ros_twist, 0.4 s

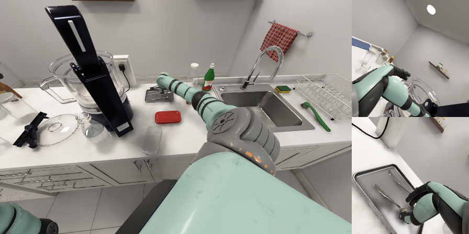R 576 -543 49, 0 0 -100, 77 -64 0, 25, tips 12 21 104, 18 58 105, 3 58 105. L 455 14 486, 38 -92 -12, -92 -39 8, 81, tips 13 10 103, 18 -89 104, 3 -89 105. Camera 55 -63 601, 41 -51 -75, -77 -64 2

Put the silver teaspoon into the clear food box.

right_twist: {linear: {x: 0.010, y: -0.009, z: -0.068}, angular: {x: 0.00, y: 0.00, z: 0.01}}
right_gripper: {position: 0.025}
right_thumb: {thumb_x: 0.000, thumb_y: 0.000, thumb_z: 0.000}
right_index: {index_x: 0.000, index_y: 0.000, index_z: 0.000}
right_middle: {middle_x: 0.000, middle_y: 0.000, middle_z: 0.000}
left_twist: {linear: {x: 0.001, y: 0.000, z: 0.000}, angular: {x: 0.00, y: 0.00, z: 0.00}}
left_gripper: {position: 0.081}
left_thumb: {thumb_x: 0.000, thumb_y: 0.000, thumb_z: 0.000}
left_index: {index_x: 0.000, index_y: 0.000, index_z: 0.000}
left_middle: {middle_x: 0.000, middle_y: 0.000, middle_z: 0.000}
